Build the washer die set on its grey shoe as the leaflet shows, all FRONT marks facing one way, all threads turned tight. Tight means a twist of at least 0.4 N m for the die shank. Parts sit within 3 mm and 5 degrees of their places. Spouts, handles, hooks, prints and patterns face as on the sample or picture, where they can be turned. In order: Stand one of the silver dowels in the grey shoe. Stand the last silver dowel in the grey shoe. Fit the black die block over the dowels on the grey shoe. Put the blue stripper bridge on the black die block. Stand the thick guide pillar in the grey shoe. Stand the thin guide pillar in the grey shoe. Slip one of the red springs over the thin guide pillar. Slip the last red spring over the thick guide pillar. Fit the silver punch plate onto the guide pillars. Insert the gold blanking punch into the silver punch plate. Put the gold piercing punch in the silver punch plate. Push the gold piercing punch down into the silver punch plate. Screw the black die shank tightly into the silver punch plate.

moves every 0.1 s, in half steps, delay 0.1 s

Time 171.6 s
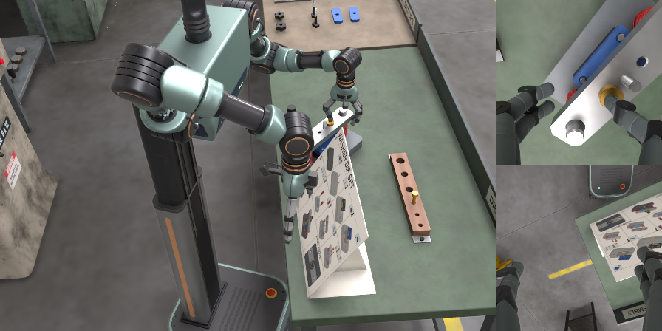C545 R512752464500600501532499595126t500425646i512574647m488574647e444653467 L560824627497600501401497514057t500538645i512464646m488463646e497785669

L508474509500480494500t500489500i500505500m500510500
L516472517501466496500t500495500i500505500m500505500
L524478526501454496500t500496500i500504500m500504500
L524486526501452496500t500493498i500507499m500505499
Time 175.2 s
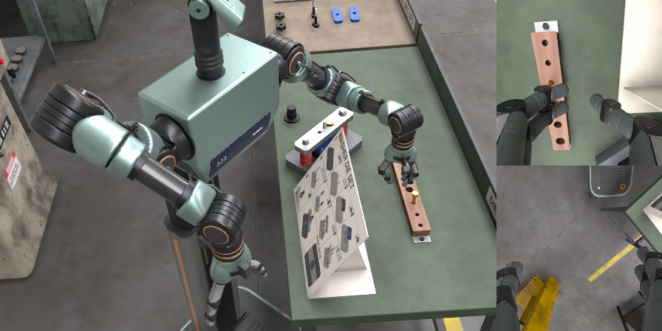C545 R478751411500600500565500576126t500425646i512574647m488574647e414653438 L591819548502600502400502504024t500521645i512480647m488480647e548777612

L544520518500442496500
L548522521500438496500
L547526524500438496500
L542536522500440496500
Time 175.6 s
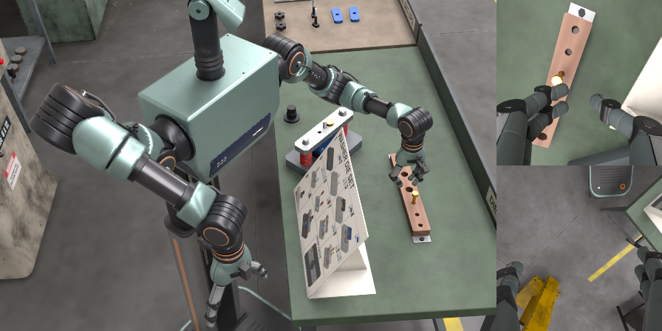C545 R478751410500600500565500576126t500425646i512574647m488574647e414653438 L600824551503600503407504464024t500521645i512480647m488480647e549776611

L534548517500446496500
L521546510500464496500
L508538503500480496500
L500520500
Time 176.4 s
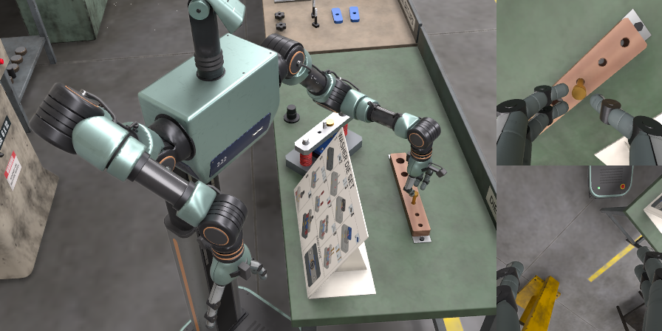C545 R478751411500600500565500576126t500425646i512574647m488574647e414653438 L608836555504600504429506430024t500521645i512480647m488480647e548780607

L498510500
L496520498
L496520500
L498516500
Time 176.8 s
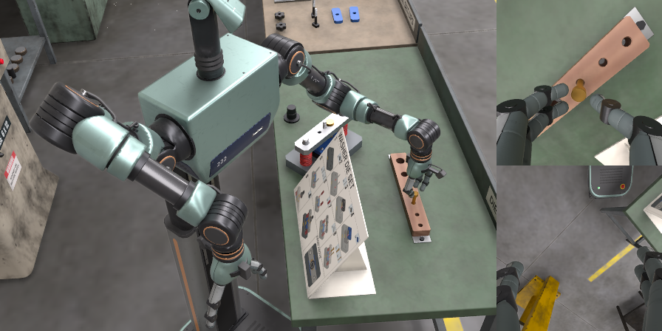C545 R478751411500600500565500576126t500425646i512574647m488574647e414653438 L608838555504600504429506430024t500521645i512480647m488480647e547781606

L498508500
hold
L498498502
hold
Lt500496500i500504500m500505500
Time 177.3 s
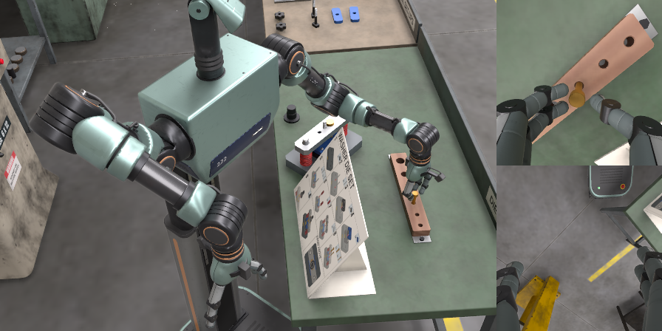C545 R478751411500600500565500576126t500425646i512574647m488574647e414653438 L608841555504600504429506430024t500521645i512480647m488480647e546782605

Lt500495500i500505500m500506500
Li500505500
Lt500495500i500505500m500506500
Lt500495500i500505500m500506500
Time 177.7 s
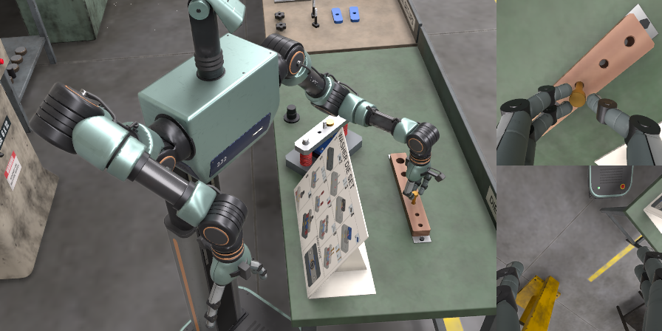C545 R478751411500600500565500576126t500425646i512574647m488574647e414653438 L608841555504600504429506430015t500517645i512484647m488485647e546782605

Li500505500m500506500
Lt500499499i500501499m500502499
Lt500493497i500506497m500505497
Lt500487494i500510495m500509495
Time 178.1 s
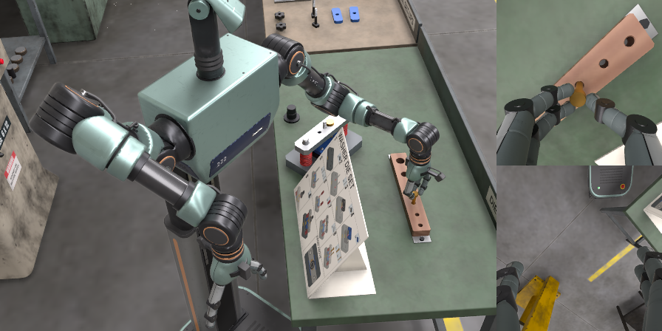C545 R478751411500600500565500576126t500425646i512574647m488574647e414653438 L608840555504600504429506430012t500516646i512486647m488488647e546782605

Lt500483493i500513495m500512495
Lt500484493m500510496
hold
Lm500510496
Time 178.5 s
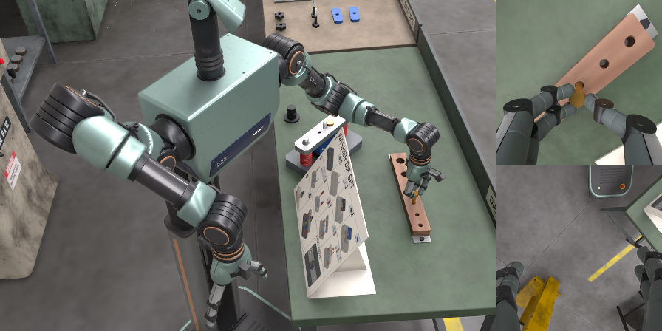C545 R478751411500600500565500576126t500425646i512574647m488574647e414653438 L608841555504600504429506430008t500513645i512486646m488490646e546782605

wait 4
L498498500
hold
hold
hold
L498476500
L498452500502498500500
L498424500502492500500
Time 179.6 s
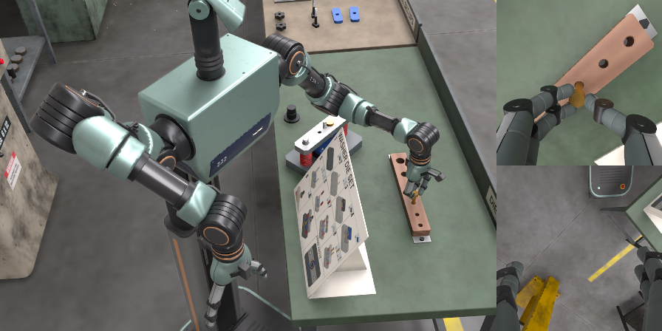C545 R478751411500600500565500576126t500425646i512574647m488574647e414653438 L608840554504600504429506430008t500513645i512486646m488490646e546782605

L498408500500484500500
L500392498498466500500
L501386494498448500500
L503396492500440502500
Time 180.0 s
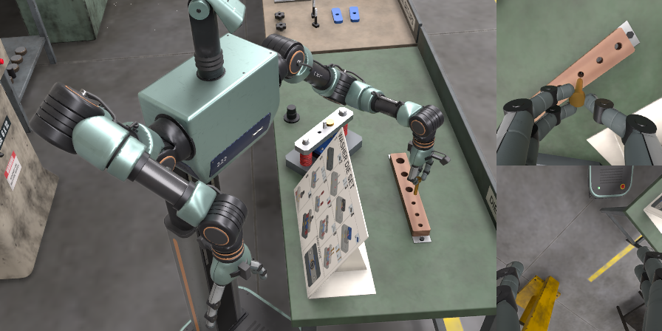C545 R478751411500600500565500576126t500425646i512574647m488574647e414653438 L608824554504600505435506424008t500513645i512486646m488490646e553774610

L501412492500442502500
L500438496500458502500
L498460500500478500500
L496482502500492500500
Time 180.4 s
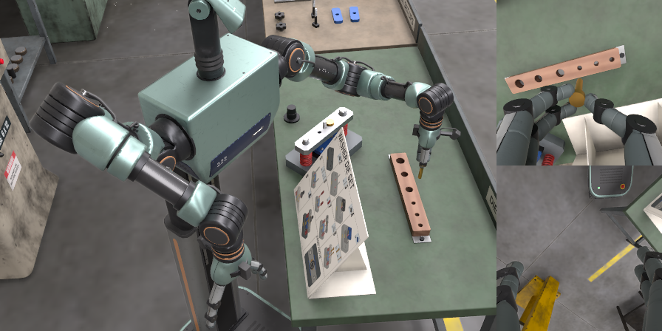C545 R478751411500600500565500576126t500425646i512574647m488574647e414653438 L609803552501600505473506404008t500513645i512486646m488490646e561768609

hold
L498498502
hold
hold
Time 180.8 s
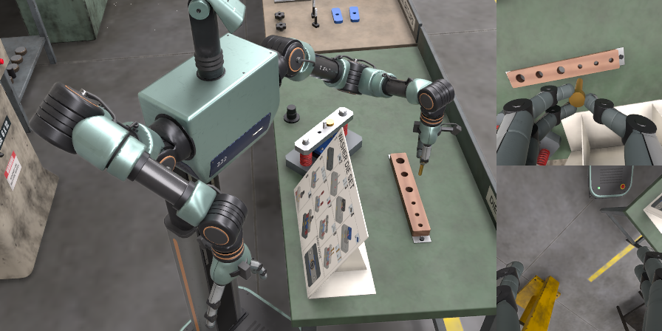C545 R478751411500600500565500576126t500425646i512574647m488574647e414653438 L609801552501600505476506403008t500513645i512486646m488490646e562767609

hold
B500499503
B499496511
Li500513495m500509497 B498492523
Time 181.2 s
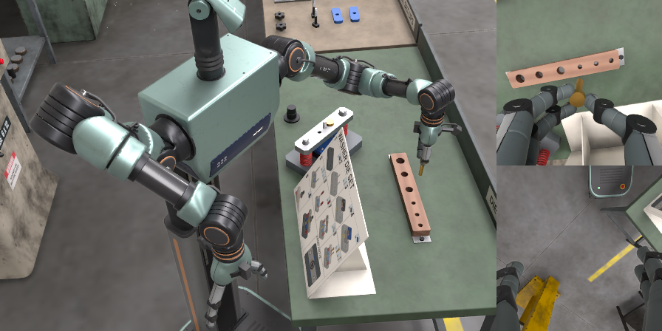C545 R478751411500600500565500576126t500425646i512574647m488574647e414653438 L609801553501600506477506403008t500513645i512486646m488490646e561767609

B498487535
B497483546
B497480557
B496477565
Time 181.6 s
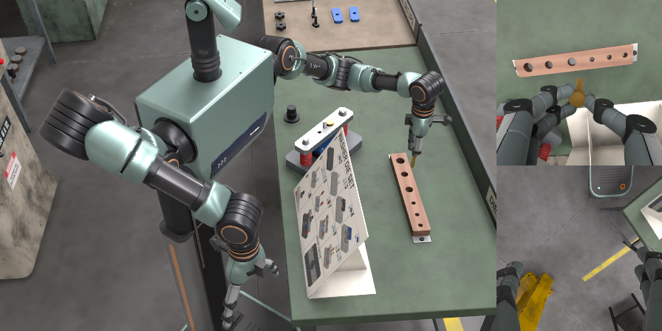C545 R487751411500600500558500582126t500425646i512574647m488574647e420653431 L603801564501600505486505401008t500513645i512486646m488490646e551767615

B496475571
B496473577
B496472581
B496471580
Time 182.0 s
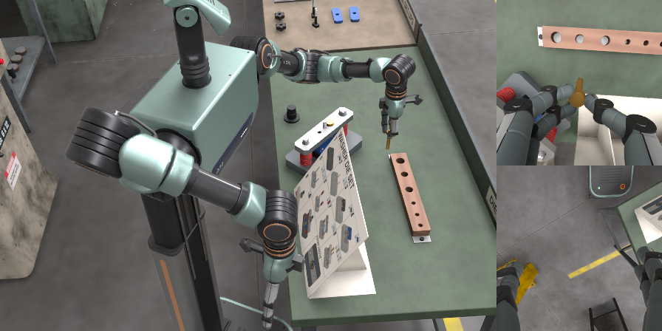C545 R504751412500600500540500592126t500425646i512574647m488574647e435653419 L587801586499600506506506400008t500513645i512486646m488490646e525767626

B496472579
B496473576
B496475572
B496478563
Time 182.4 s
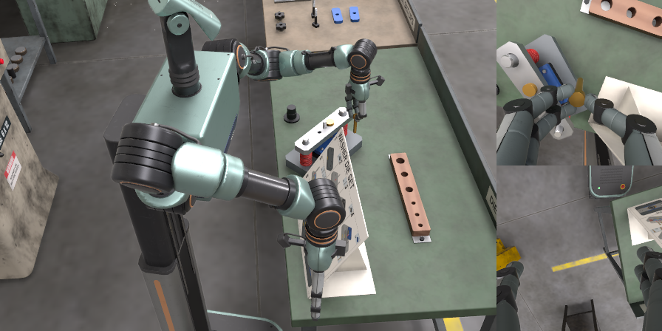C545 R523751418500600500518500598126t500425646i512574647m488574647e454653409 L564801606498600505529506404008t500513645i512486646m488490646e495767631

B497481555
B498484546
B498488535
B498492522
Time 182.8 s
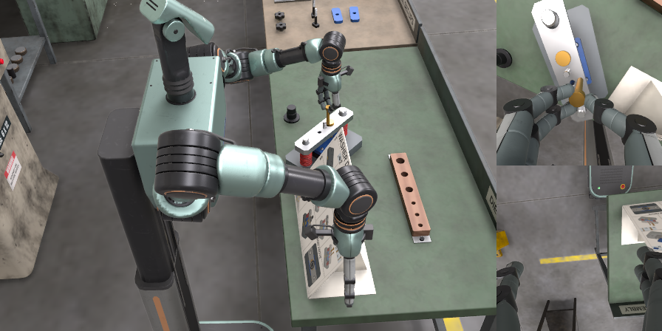C545 R536751425500600500501500600126t500425646i512574647m488574647e469653405 L545801618497600505544506410008t500513645i512486646m488490646e472767630

B499496511
hold
hold
hold
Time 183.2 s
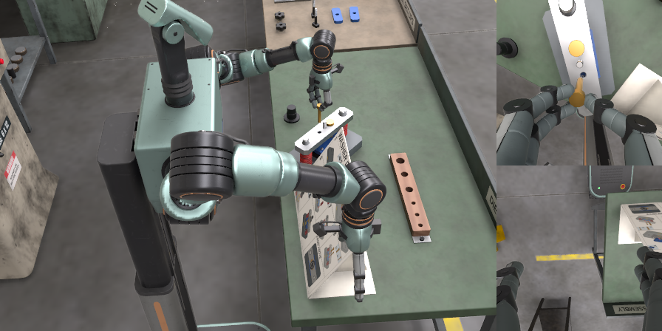C545 R539751427500600500497500600126t500425646i512574647m488574647e473653404 L540801620497600505548506412008t500513645i512486646m488490646e467767630

hold
hold
hold
L499506492500476500500
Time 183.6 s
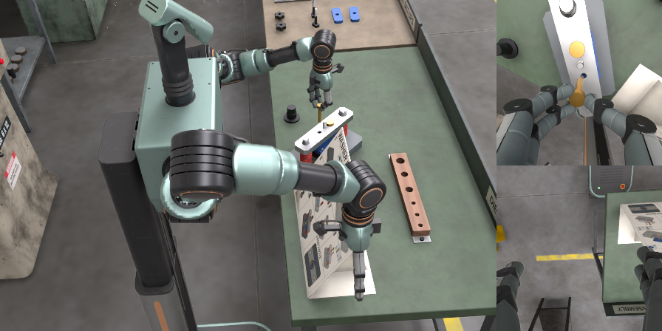C545 R539751427500600500497500600126t500425646i512574647m488574647e473653404 L540801620497600505548506412008t500513645i512486646m488490646e467767630

L501516488500456500500
L500524490500458500500
L499526494501474498500
L498518496500488500500
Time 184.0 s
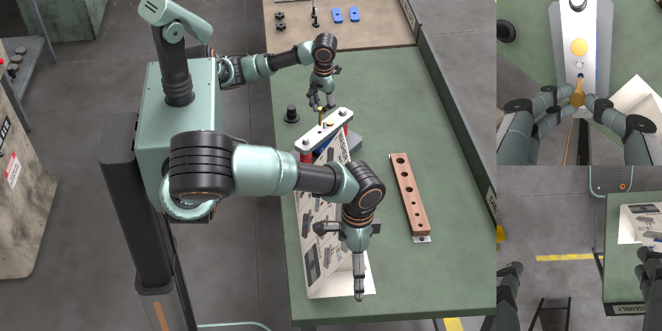C545 R539751427500600500497500600126t500425646i512574647m488574647e473653404 L541804618496600504566506425008t500513645i512486646m488490646e468770627

L497504498500496500500
hold
hold
L494508501
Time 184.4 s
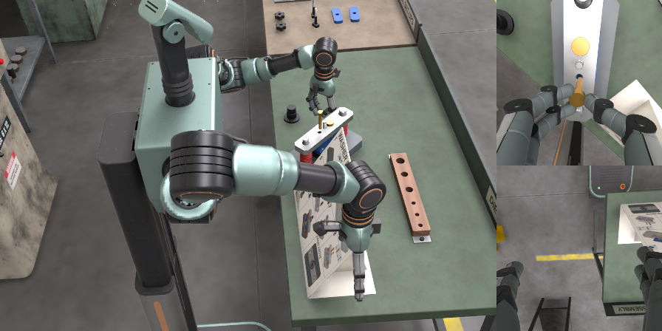C545 R539751427500600500497500600126t500425646i512574647m488574647e473653404 L541806618496600504570506429008t500513645i512486646m488490646e468772626

L493520502502500501500
L494524501
L496522499
L496518499
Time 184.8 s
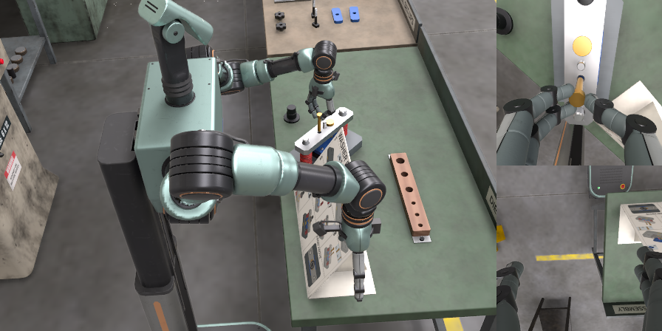C545 R539751427500600500497500600126t500425646i512574647m488574647e473653404 L540810618495600505570506429008t500513645i512486646m488490646e467773624

L497518500
L497514500
L497512500500500500500
Li500514494
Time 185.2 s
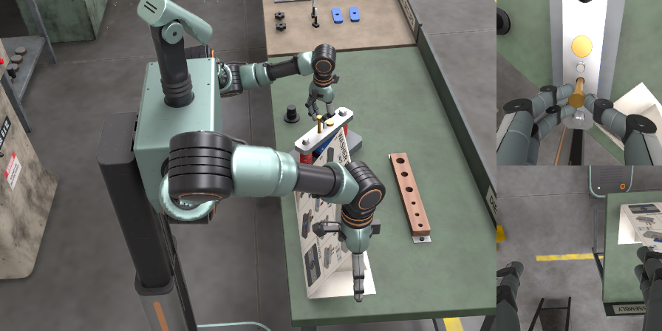C545 R538751426500600500497500600126t500425646i512574647m488574647e473653404 L540812618496600505570507429008t500513645i512486646m488490646e466774624

hold
L496512502t500483492i500517493m500512495
L495522504t500474484i500525488m500520490
L494534505t500471482i500527487m500522489
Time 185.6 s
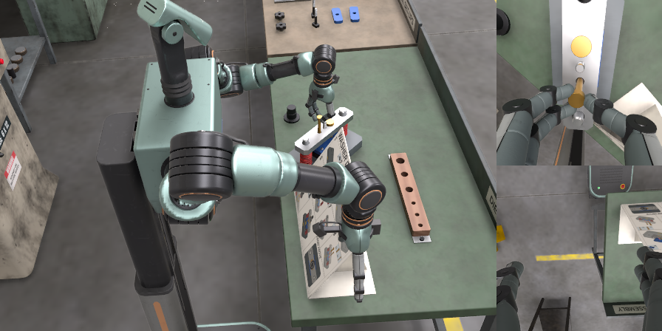C545 R539751426500600500497500600126t500425646i512574647m488574647e473653404 L540813618496600505570507429007t500512644i512486646m488490646e466774623

L494548505t500471482i500528486
L495558504i500526488m500523488
L496564502
L496560505t500477486m500513493
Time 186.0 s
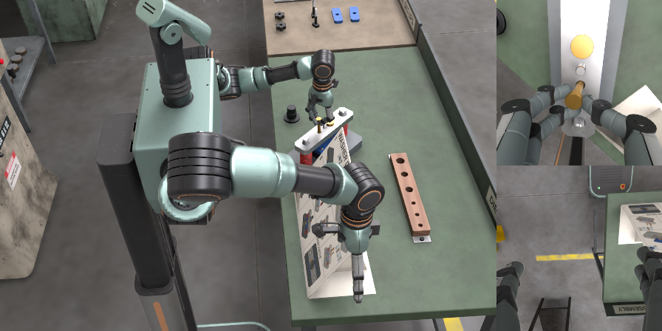C545 R538751426500600501497499600126t500425646i512574647m488574647e473653404 L540818618496600505570506429000t500507641i512486646m488500642e465777621

L492548504t500480488i500517492m500514492
L488536506t500480488i500512494
L485522506t500481489m500514493
L487516508m500513493
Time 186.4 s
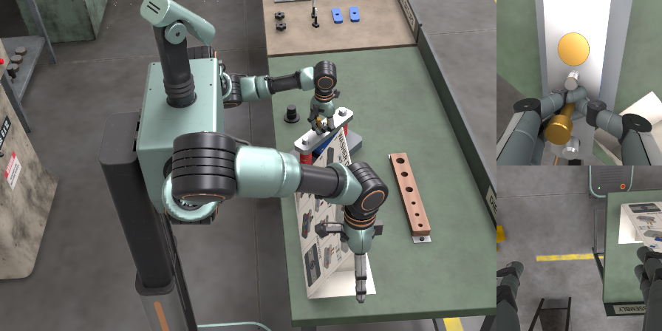C545 R539752426500600500497500600126t500425646i512574647m488574647e473653404 L541827618496600505570506429000t500502639i512500641m488501641e464780618

hold
Lt500480488m500513493
Lt500481489i500511494
L490506507t500493496i500500499m500501499
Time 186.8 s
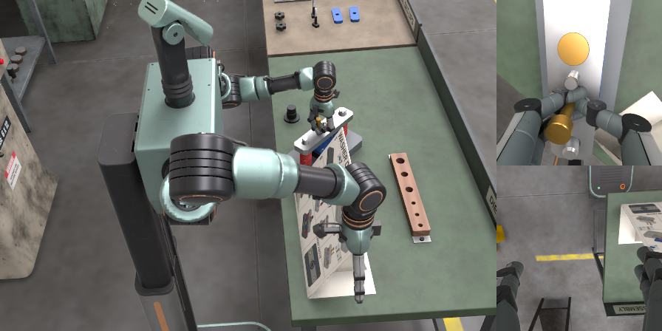C545 R539752426500600501497499600126t500425646i512574647m488574647e473653404 L541827618497600505570506429000t500502639i512500641m488501641e464780617

L491494506t500517505i500479505m500479505
L491492506t500530506i500469505m500469505
L492490507t500531506i500470505m500464504
L493490502t500531504i500470502m500469502
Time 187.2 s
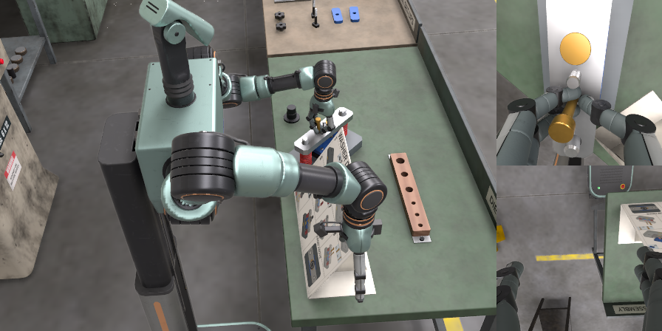C545 R539752427500600500497500600126t500425646i512574647m488574647e473654404 L541826618496600505570507429000t500508641i512494643m488494643e464780618

L498492499t500525501i500484500m500484500
L501492498t500515500i500492500m500494500
L501488498t500502500m500501500
L498480499t500496500m500501500
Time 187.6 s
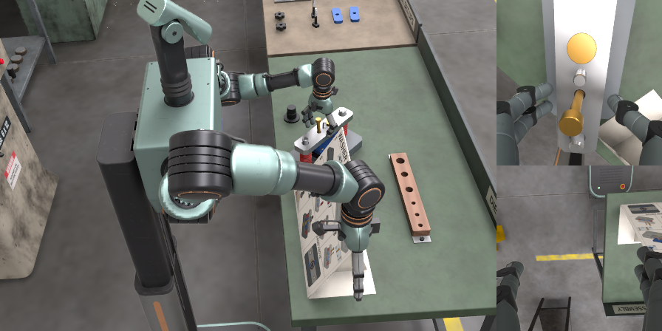C545 R539751427500600500497500600126t500425646i512574647m488574647e473653404 L540825619496600505570507429066t500544645i512462646m488461646e464779619

L496468499t500495500m500501500
L494456501
L494446501t500498500
L494444505498500499500
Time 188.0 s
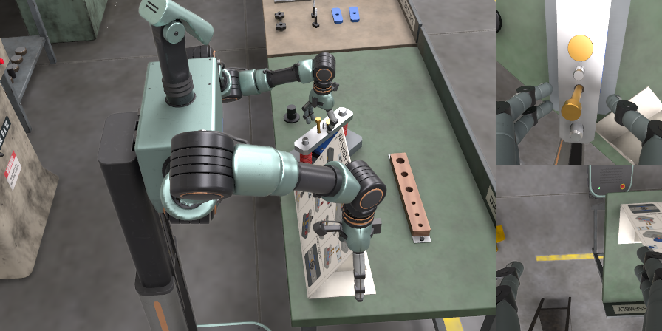C545 R539751427500600500497500600126t500425646i512574647m488574647e473653404 L540819618496600505570507429062t500540646i512462647m488462646e465777621

L490450510497500498500
L478466523495500496500
L465484534495500496500
L461498536495500496500
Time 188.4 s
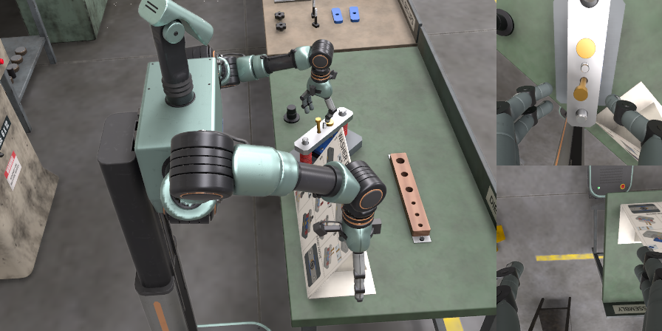C545 R539751427500600500497500600126t500425646i512574647m488574647e473653404 L538809621497600503570504429061t500539646i512462647m488462646e462767630

L466504529494500495500
L481504516
L493500502
hold
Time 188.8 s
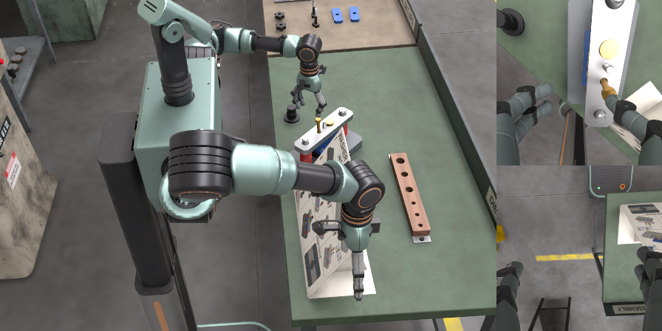C545 R538751427500600500497500600126t500425646i512574647m488574647e473653404 L532810627500600500570500429061t500539646i512462647m488462646e454746642

hold
L497508500
L494516501
L493522502
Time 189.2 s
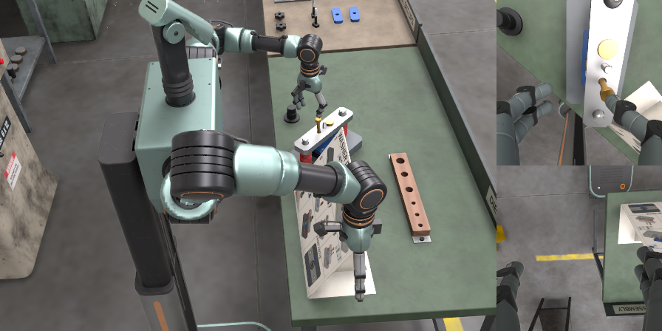C545 R539751427500600500497500600126t500425646i512574647m488574647e473653404 L532811627500600500570500429061t500539646i512462647m488462646e454747642

L492524504
L491534506
L492540504
L494534505
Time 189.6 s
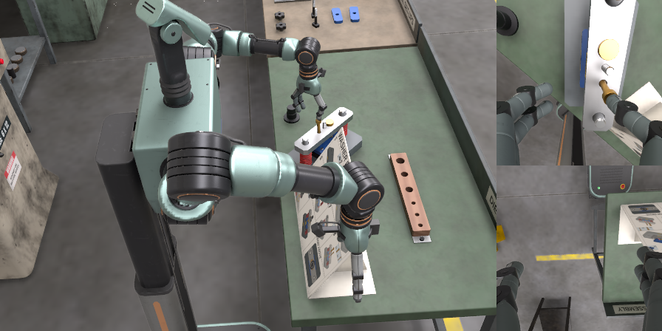C545 R538751426500600501497499600126t500425646i512574647m488574647e473653404 L532813626502600499570498429062t500541645i512462647m488462646e453749641

hold
Lt500496501
Lt500495501
L487518508
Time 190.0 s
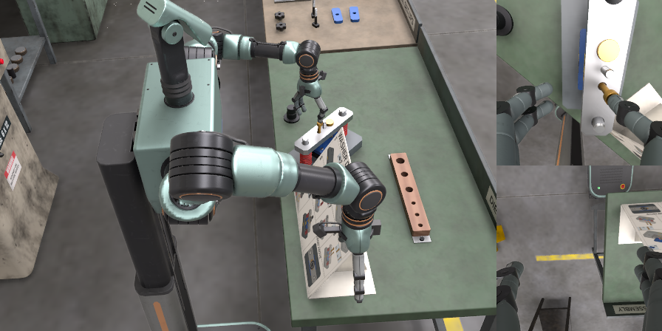C545 R539752426500600500497500600126t500425646i512574647m488574647e473653404 L533816626503600498570497429064t500542645i512462647m488462646e453751640

L487526508t500494501
L486538509t500493502
L486544509t500492502
L486546509
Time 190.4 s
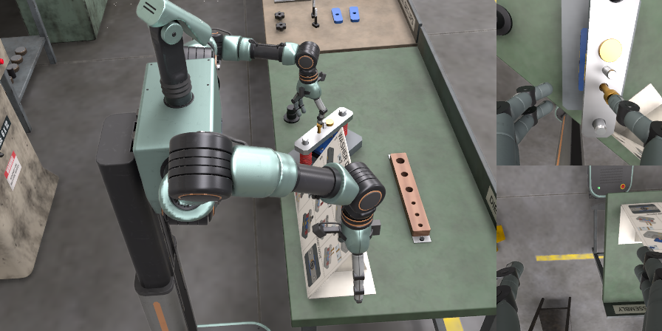C545 R539751426500600501497499600126t500425646i512574647m488574647e473653404 L532818626503600498570496429064t500543645i512462647m488462646e453752640

L487546508t500491501
L487542508t500491500
L488532506t500491500
L488524506
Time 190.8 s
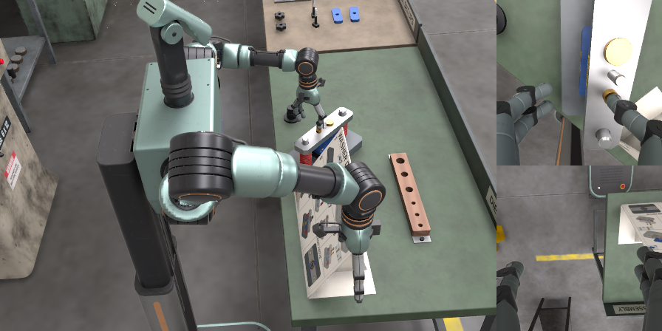C545 R539751426500600501497499600126t500425646i512574647m488574647e473653404 L532823627503600498570496429062t500541646i512462647m488462646e452758637

Lt500492500
Lt500492500
L487520508t500492500i500504500m500504500
L492510504t500494500i500505500m500505500
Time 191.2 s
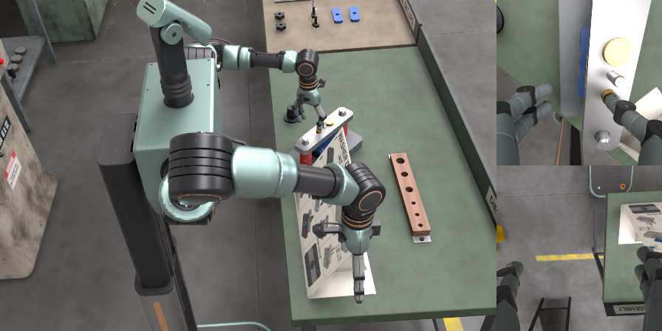C545 R539752426500600501497499600126t500425646i512574647m488574647e473653404 L533824626504600498570496429060t500539646i512462647m488462646e452758637

L498500503506498509500i500505500m500505500
L493490512501488508500i500505500m500505500
L487484528496476509500t500495500i500505500m500505500
L476502552490458510500t500495500i500505500m500505500
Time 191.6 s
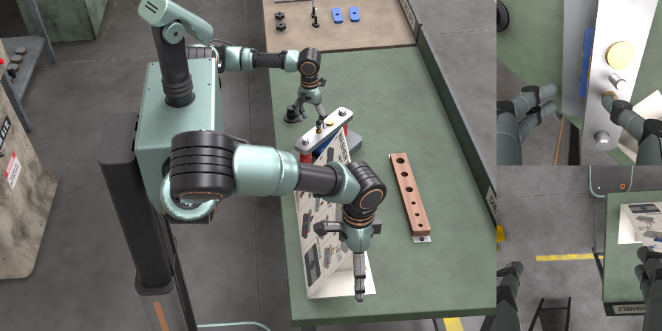C545 R539751427500600500497500600126t500425646i512574647m488574647e473653404 L532823628500600498574498433050t500534646i512467647m488467647e453760636

L472528571487442510500t500491498i500506499m500506499
L469544589491434508500t500497500i500502500m500502500
L469550602495432506500t500491498i500507499m500507499
L468550613500434503500t500502501i500499501m500499501
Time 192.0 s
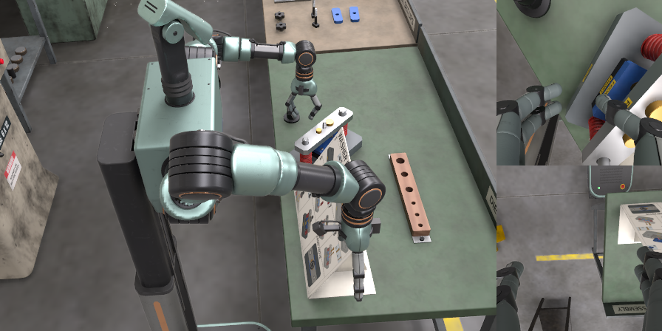C545 R539751427500600500497500600126t500425646i512574647m488574647e473653404 L527829644496599489595500468039t500528645i512472646m488472646e452753639

L468546613506442502500i500499500
L469536612513454502500
L474528605518466503500
L485518576516482502500
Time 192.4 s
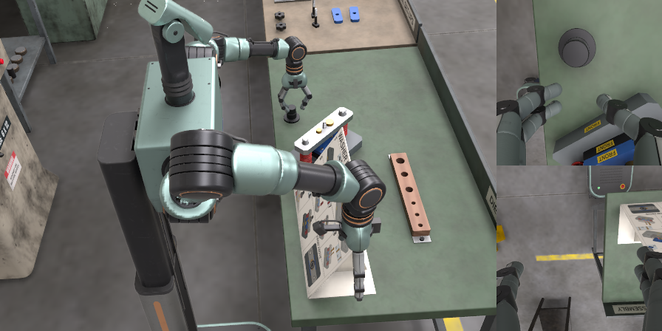C545 R539751427500600500497500600126t500425646i512574647m488574647e473653404 L521838668498600493600503507040t500529646i512472646m488472647e453755639

L495514544513494502500
L498506519
hold
hold
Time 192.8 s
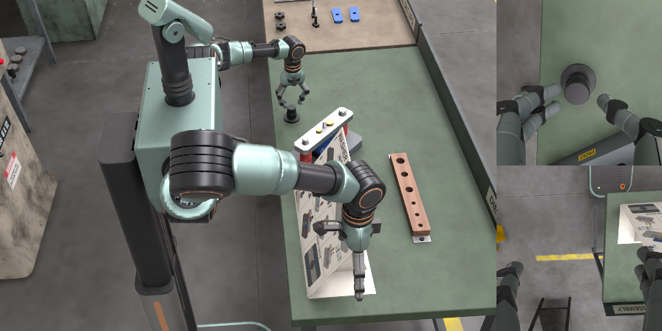C545 R539751427500600500497500600126t500425646i512574647m488574647e473653404 L520841676497600499599503513041t500529646i512472646m488471647e457758637

L498498499
L498498499
hold
L497500498
L497516498
